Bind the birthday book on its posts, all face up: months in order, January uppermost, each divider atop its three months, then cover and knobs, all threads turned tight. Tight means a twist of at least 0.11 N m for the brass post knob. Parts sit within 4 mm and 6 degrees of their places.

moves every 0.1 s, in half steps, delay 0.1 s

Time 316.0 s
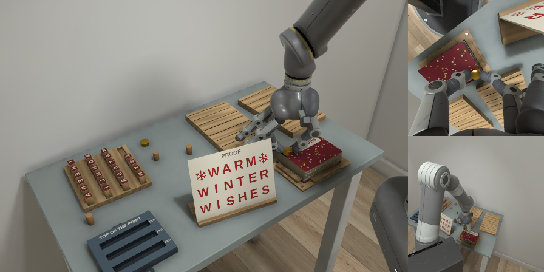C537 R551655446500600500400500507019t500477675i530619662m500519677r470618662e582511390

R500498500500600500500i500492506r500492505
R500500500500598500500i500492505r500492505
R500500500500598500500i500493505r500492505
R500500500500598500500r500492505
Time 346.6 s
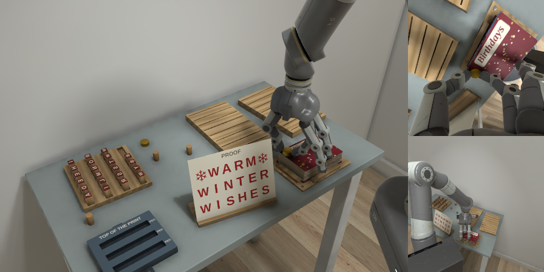C537 R551656446500600500587500451021t500475675i530594677m500519678r470596676e564514380

Rt500497500m500503500
Rm500503500
Rt500498500
Ri500502499m500502500r500502499
Ri500516492m500503500r500515492
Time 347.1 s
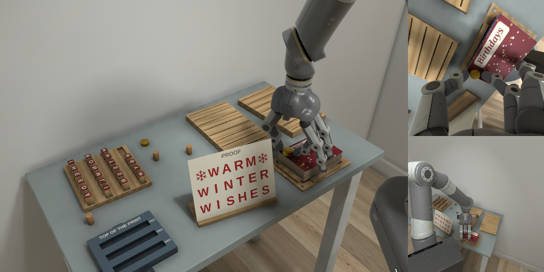C537 R551656446500600500587500451028t500472676i530594677m500523678r470596676e563514380

R500500500500502500500i500523487r500520489
R500498500i500522486m500502500r500519488
R500496500500500500500i500514489r500513490
R494484502500498500500i500506495m500501500r500505495
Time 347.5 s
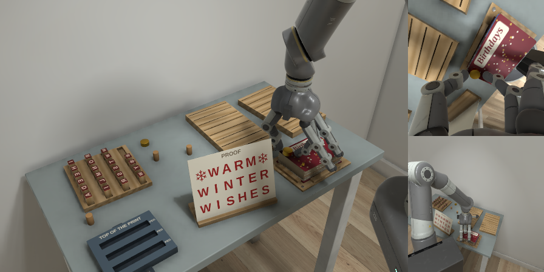C537 R551656446500600500587500450031t500472676i530618663m500525678r470616664e563514380

R483464505i500505496r500504497
R458464513500496500500
R425484523500494500500i500505496r500505496
R400498530499494498500r500505496
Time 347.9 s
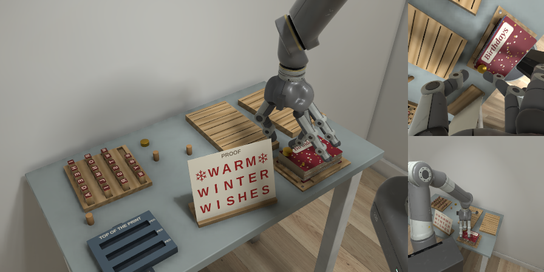C537 R545650448499600501588501452031t500472676i530623659m500526678r470619662e565513377

R392502530500494500500r500505495
R396500529501494502500
R397500531501494502500i500502498r500504496
R395500532501494502500
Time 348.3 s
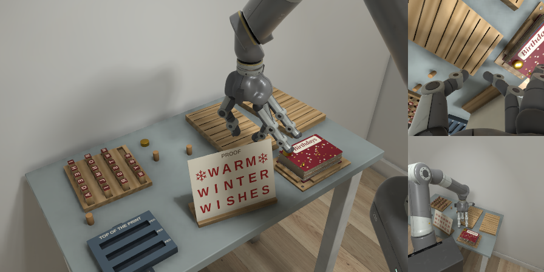C537 R521650455500600500590500456031t500472676i530623659m500526678r470620661e551521380

R394500530501494502500
R396500529501494502500i500503497
R397500531501494502500
R397500531501494502500e460552533
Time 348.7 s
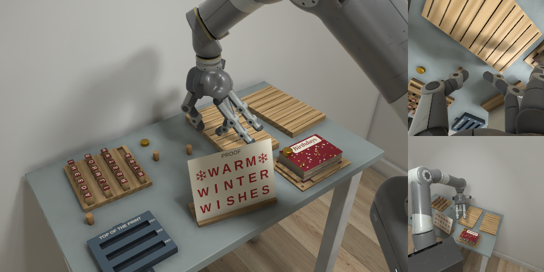C537 R498650462501600500592499461031t500472676i530622659m500526678r470621660e538531384

R397500531501494502500
R397498531501494502500
R395500532501494502500
R400502530501494502500
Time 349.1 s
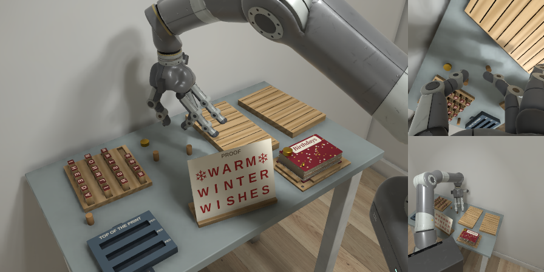C537 R475649468501600500594499465031t500472676i530622659m500526678r470621660e529545391

R411502529501494504500
R423506523501496504500
R452524506
R479538494
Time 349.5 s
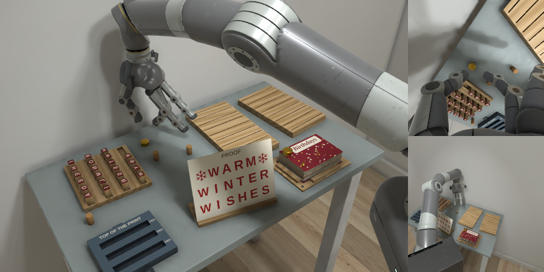C537 R457651473501600500595499468031t500472676i530622659m500526678r470621660e522562401

R495528489
R498512494
R499506498
hold
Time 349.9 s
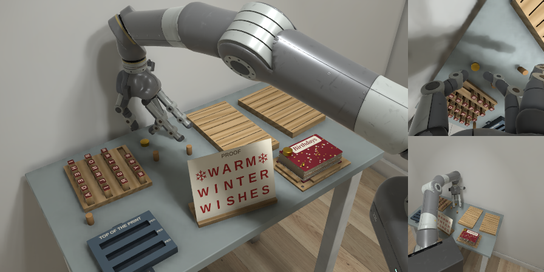C537 R455656472500600500595500468031t500472676i530622659m500526678r470621660e520566401

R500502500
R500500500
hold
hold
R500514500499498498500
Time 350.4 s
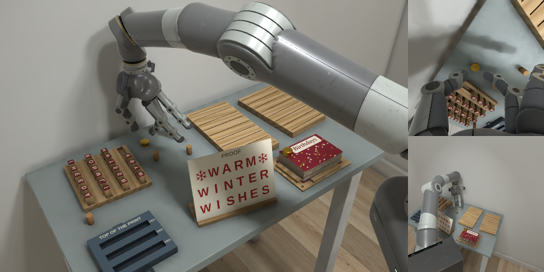C537 R455657471500600500595500468031t500472676i530622659m500526678r470621660e520566400

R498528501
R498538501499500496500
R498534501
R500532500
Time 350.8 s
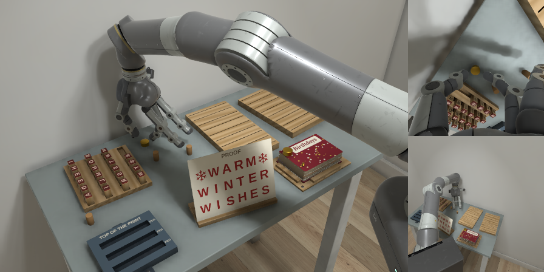C537 R455663471502600499595498469031t500472676i530622659m500526678r470621660e519570402

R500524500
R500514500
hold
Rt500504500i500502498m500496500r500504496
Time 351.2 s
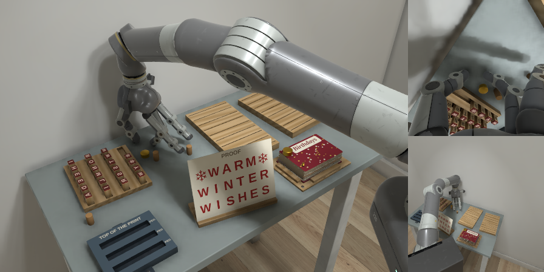C537 R454667472501600500595499469031t500472675i530622659m500526678r470621660e518572402

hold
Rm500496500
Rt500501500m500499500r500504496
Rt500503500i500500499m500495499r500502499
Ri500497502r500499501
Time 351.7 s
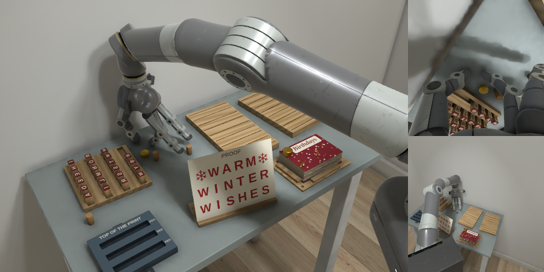C537 R454667472501600500595499469024t500475675i530621660m500522678r470620661e518572402

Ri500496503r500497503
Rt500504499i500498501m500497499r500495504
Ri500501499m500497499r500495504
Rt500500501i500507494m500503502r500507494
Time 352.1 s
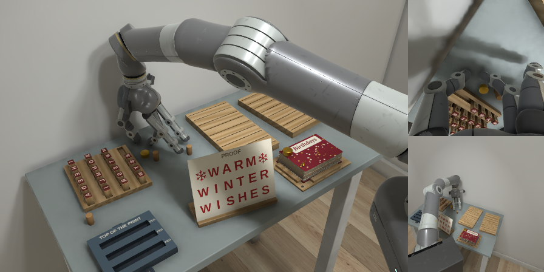C537 R454667472501600500595499469018t500477675i530612667m500518677r470617663e519572402

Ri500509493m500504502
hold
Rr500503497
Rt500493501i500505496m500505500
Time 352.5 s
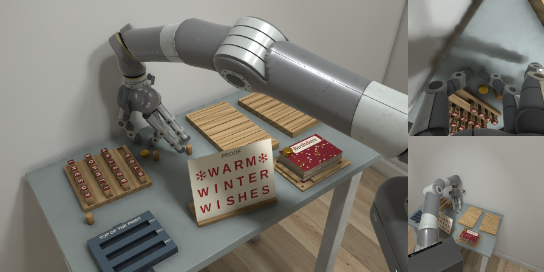C537 R454667472501600500595499469019t500478676i530615665m500520678r470623658e519572402

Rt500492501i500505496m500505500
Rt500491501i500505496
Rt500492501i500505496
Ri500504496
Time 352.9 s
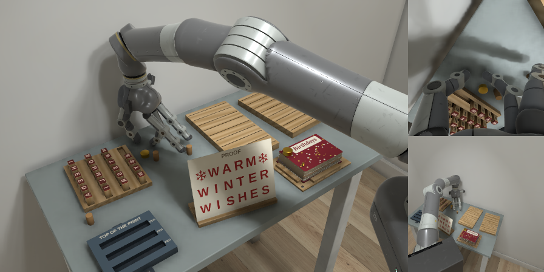C537 R455667472501600500595499469028t500474676i530620661m500525678r470624657e519572402

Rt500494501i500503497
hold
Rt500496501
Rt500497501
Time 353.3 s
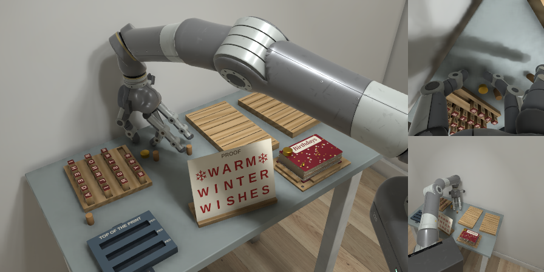C537 R455667472501600500595499469031t500471676i530624657m500525678r470625657e519572402

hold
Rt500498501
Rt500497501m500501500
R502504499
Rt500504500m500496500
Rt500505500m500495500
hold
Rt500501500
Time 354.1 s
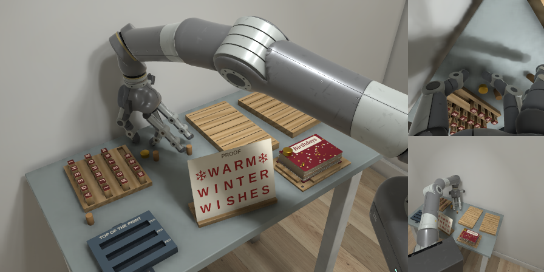C537 R455667472501600500595499469026t500473676i530624657m500522678r470625657e519572402

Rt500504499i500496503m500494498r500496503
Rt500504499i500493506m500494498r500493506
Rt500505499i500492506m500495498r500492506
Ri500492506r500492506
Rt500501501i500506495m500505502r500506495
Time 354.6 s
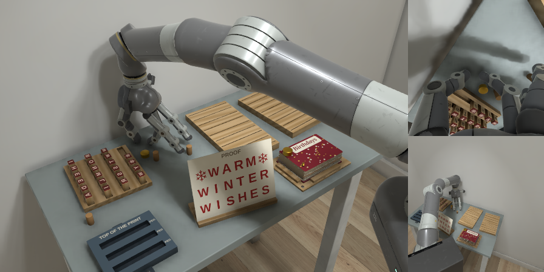C537 R455667472501600500595499469017t500476675i530618662m500516676r470618662e519572402

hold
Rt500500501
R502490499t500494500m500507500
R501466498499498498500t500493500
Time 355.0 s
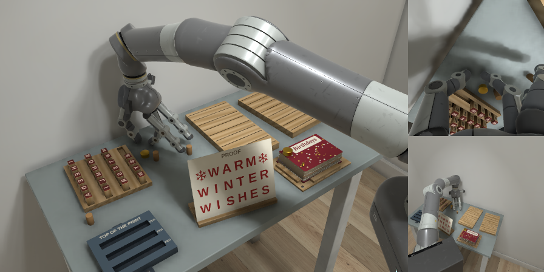C537 R455667472501600500595499469020t500477676i530623658m500520678r470623658e519572402

R503450489500480500500i500501499m500505500
R506454471500450500500t500498500
R509468460500430500500
R510478455500422500500
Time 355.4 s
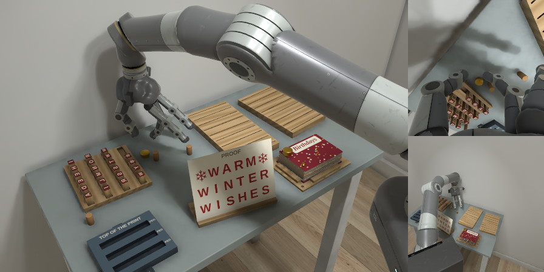C537 R456659469501600500599499486032t500471676i530624657m500526678r470624657e520565399

R507484462500418500500
R505490474500418500500
R503494482498420501500
R501498489498420501500
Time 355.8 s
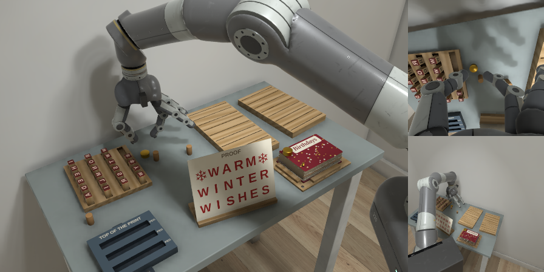C537 R457655461501600501589499546032t500471676i530625657m500526678r470624657e524554395

R498498494500418500500
R497500497500418500500
R499500498498420501500
R499500498498420501500
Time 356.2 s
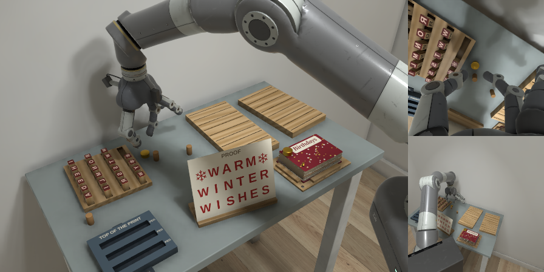C537 R457655459500600501544499590032t500471676i530625657m500526678r470624657e527551398

R498504499500430500500
R496510501500448500500
R496512501500470500500
R499508502500490500500
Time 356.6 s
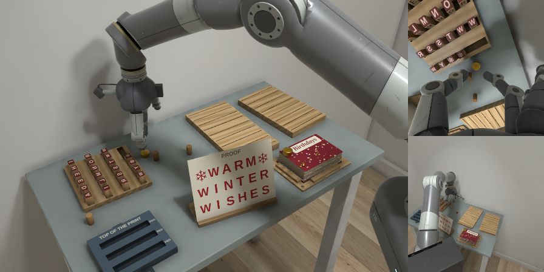C537 R456656459500600500494500600032t500471676i530625657m500526678r470624657e529551402

R500504500500498500500
hold
hold
hold
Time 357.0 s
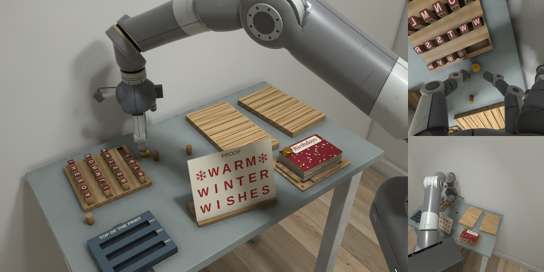C537 R456657459500600500488500599032t500471676i530625657m500526678r470624657e529552402

R500514500
R500528500502502499500
R500536500
R499534498502500501500
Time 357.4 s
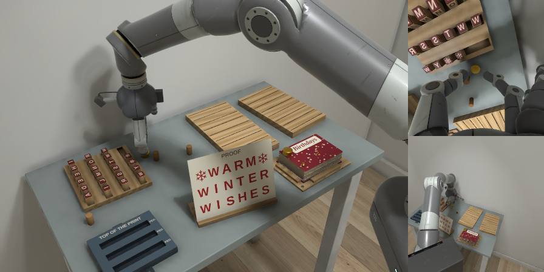C537 R456661459500600501489499599032t500471676i530625657m500526678r470624657e528553402

R502532499502500501500
R502526499
R500514500
hold
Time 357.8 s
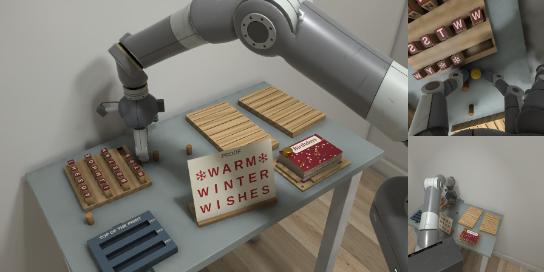C537 R456667459500600502489498599032t500471676i530625657m500526678r470624657e527556403

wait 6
Rt500505500m500495500
hold
hold
Rt500502499i500499501m500497499
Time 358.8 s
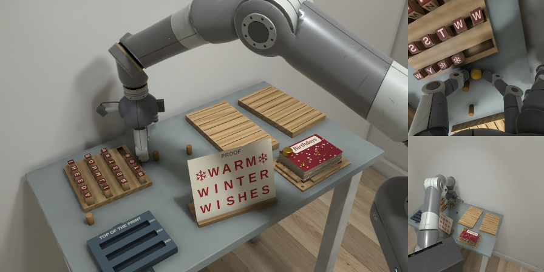C537 R456667459500600501489499599027t500473676i530625657m500523678r470624657e527556403

Rt500504499i500495505m500494498r500495505
Ri500493506r500493506
Ri500493506r500493506
Ri500493505r500493506
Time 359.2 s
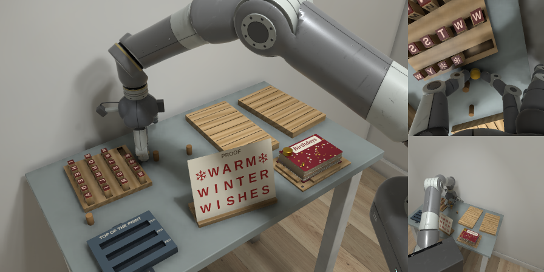C537 R456667459500600501489499599022t500475675i530621660m500520677r470621661e527556403

Ri500493505r500493505
Ri500493505r500495503
Ri500493505
R501502502r500496503
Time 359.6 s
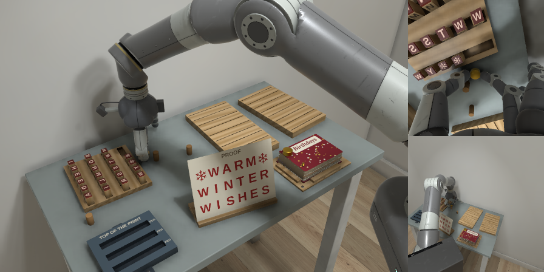C537 R456667459500600501489499599022t500475675i530612667m500520677r470612667e527556403

R501498502r500494504
R501486502i500498501
R501464502r500498501
R502440499t500503499r500499500
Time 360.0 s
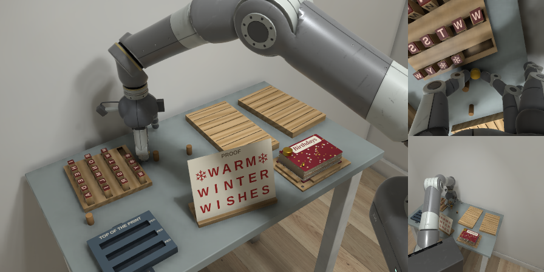C537 R456666459500600502489498599021t500475675i530607670m500520677r470607671e527555402

R508422498500498500500i500499500r500499500
R521414494500492500500
R539418490498486499500
R560434484498480499500e553432490
